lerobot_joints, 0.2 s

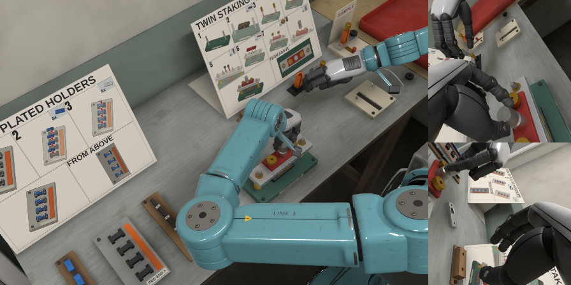R joints 66 54 -85 121 22 -27 24, 477 -88 172, 51 18 -84, 32 87 38, 33, tips 15 23 124, 24 71 125, 6 71 125. L joints 73 46 -85 114 77 -50 -9, 413 89 141, 0 0 -100, -27 96 0, 6, tips 5 -31 124, 26 -57 126, 7 -45 69. Torso joints 348. Base. Camera 29 614 1006, 46 -37 -81, -64 -77 -2
{"right_j1.pos": 65.8, "right_j2.pos": 53.8, "right_j3.pos": -85.4, "right_j4.pos": 121.1, "right_j5.pos": 21.7, "right_j6.pos": -26.7, "right_j7.pos": 24.1, "right_grip.pos": 35, "right_thumb_x.pos": 15.4, "right_thumb_y.pos": 22.6, "right_thumb_z.pos": 124.2, "right_index_x.pos": 24.1, "right_index_y.pos": 71.2, "right_index_z.pos": 125.0, "right_middle_x.pos": 6.2, "right_middle_y.pos": 71.0, "right_middle_z.pos": 125.1, "left_j1.pos": 73.4, "left_j2.pos": 46.3, "left_j3.pos": -84.9, "left_j4.pos": 113.7, "left_j5.pos": 77.2, "left_j6.pos": -49.6, "left_j7.pos": -9.3, "left_grip.pos": 6, "left_thumb_x.pos": 4.6, "left_thumb_y.pos": -30.6, "left_thumb_z.pos": 124.3, "left_index_x.pos": 26.3, "left_index_y.pos": -57.3, "left_index_z.pos": 125.6, "left_middle_x.pos": 6.5, "left_middle_y.pos": -45.0, "left_middle_z.pos": 69.0, "t1.pos": 347.9, "forward.pos": 0.0, "left.pos": 0.0, "turn_left.pos": 0.0}

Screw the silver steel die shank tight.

{"right_j1.pos": 65.8, "right_j2.pos": 53.8, "right_j3.pos": -85.4, "right_j4.pos": 121.1, "right_j5.pos": 21.7, "right_j6.pos": -26.7, "right_j7.pos": 24.1, "right_grip.pos": 35, "right_thumb_x.pos": 15.3, "right_thumb_y.pos": 22.7, "right_thumb_z.pos": 124.2, "right_index_x.pos": 24.7, "right_index_y.pos": 71.5, "right_index_z.pos": 125.0, "right_middle_x.pos": 5.6, "right_middle_y.pos": 71.8, "right_middle_z.pos": 125.1, "left_j1.pos": 73.4, "left_j2.pos": 46.2, "left_j3.pos": -84.9, "left_j4.pos": 113.6, "left_j5.pos": 77.2, "left_j6.pos": -49.6, "left_j7.pos": -9.3, "left_grip.pos": 0, "left_thumb_x.pos": 1.6, "left_thumb_y.pos": -33.6, "left_thumb_z.pos": 124.3, "left_index_x.pos": 28.3, "left_index_y.pos": -55.3, "left_index_z.pos": 125.6, "left_middle_x.pos": 6.5, "left_middle_y.pos": -45.0, "left_middle_z.pos": 68.3, "t1.pos": 347.9, "forward.pos": 0.2, "left.pos": 0.0, "turn_left.pos": 0.0}
